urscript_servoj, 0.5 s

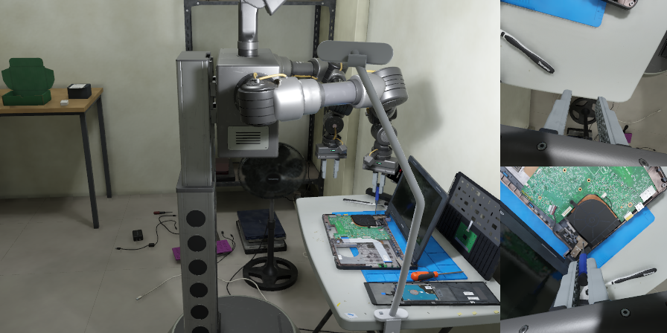R joints 95 -12 -123 77 -57 12 -57, 510 43 128, 1 1 -100, -85 53 0, 11. L joints 86 31 -113 128 -72 -18 97, 373 216 114, 0 0 -100, -100 -4 0, 33. Torso joints 725. Base. Camera 0 -1473 803, 4 93 -36, 100 -4 1
servoj([1.6637, -0.2036, -2.1459, 1.3420, -0.9923, 0.2030, -1.0030]) # right
rq_move(229) # right
servoj([1.5037, 0.5489, -1.9732, 2.2376, -1.2560, -0.3111, 1.6924]) # left
rq_move(178) # left
set_torso([0.725])
set_base([0.000, 0.000, 0.0000])

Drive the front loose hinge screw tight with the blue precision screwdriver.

servoj([1.6640, -0.2066, -2.1612, 1.3267, -0.9764, 0.2344, -2.1619]) # right
rq_move(254) # right
servoj([1.4976, 0.5488, -1.9744, 2.2331, -1.2541, -0.3170, 1.6880]) # left
set_torso([0.727])
set_base([0.000, 0.000, 0.0002])
